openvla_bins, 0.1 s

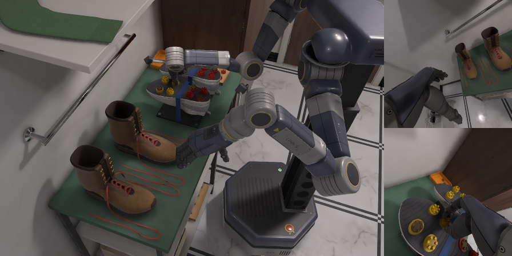R -74 -204 1458, -1 64 76, 6 -76 64, 12, tips 6 33 123, 24 57 124, 9 63 126, -10 43 56, -22 42 51. L 30 78 902, -1 65 76, 100 3 -1, 96, tips 15 12 123, 21 -106 124, 4 -106 125, -13 -107 122, -28 -104 102. Base. Camera 1144, 1 -65 -76

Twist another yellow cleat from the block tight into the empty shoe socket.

128 128 128 128 128 128 0 118 111 136 130 134 131 130 139 134 128 128 128 128 128 128 128 128 128 128 128 128 255 128 128 128 128 128 128 128 128 128 128 128 128 128 128 128 128 128 128
